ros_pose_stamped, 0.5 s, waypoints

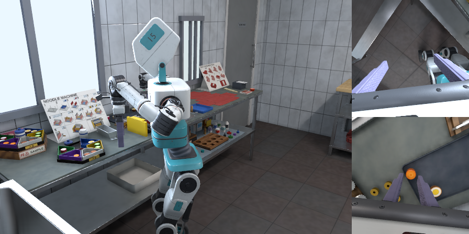R 133 -813 912, -1 0 -100, 99 11 -1, 39. L 300 320 1106, 0 0 -100, 0 -100 0, 128. Base. Camera 250 1572 1626, -15 -93 -32, -99 16 0
right_pose: {position: {x: 0.1335, y: -0.8131, z: 0.9117}, orientation: {x: -0.668, y: -0.744, z: 0.003, w: 0.001}}
right_gripper: {position: 0.0392}
left_pose: {position: {x: 0.3003, y: 0.3199, z: 1.1058}, orientation: {x: -1.000, y: 0.000, z: 0.000, w: 0.000}}
left_gripper: {position: 0.1280}
base: {forward: 0.0000, left: 0.0000, turn_left: 0.000}

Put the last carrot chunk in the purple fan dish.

right_pose: {position: {x: 0.1348, y: -0.8125, z: 0.8925}, orientation: {x: -0.668, y: -0.744, z: 0.001, w: -0.003}}
right_gripper: {position: 0.0382}
left_pose: {position: {x: 0.3003, y: 0.3197, z: 1.1059}, orientation: {x: -1.000, y: 0.000, z: 0.000, w: 0.000}}
base: {forward: -0.0001, left: 0.0000, turn_left: 0.000}
